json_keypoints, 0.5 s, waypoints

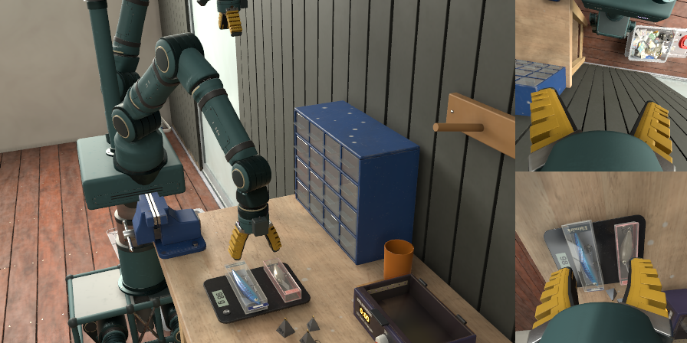R 237 -696 111, 0 0 -100, 100 0 0, 67. L 387 -72 490, 0 0 -100, 0 100 0, 87. Camera -93 -1749 823, 28 86 -42, 94 -33 -4
{"right": {"points": [237.0, -695.6, 231.1, 193.2, -695.5, 111.3, 280.0, -695.6, 111.0]}, "left": {"points": [387.2, -71.7, 610.3, 387.2, -18.2, 490.3, 387.2, -125.2, 490.3]}}

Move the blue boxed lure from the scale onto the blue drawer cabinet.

{"right": {"points": [202.2, -718.7, 168.3, 159.1, -718.7, 48.4, 244.8, -718.6, 48.2]}, "left": {"points": [386.7, -72.1, 610.4, 386.7, -18.6, 490.4, 386.7, -125.6, 490.4]}}
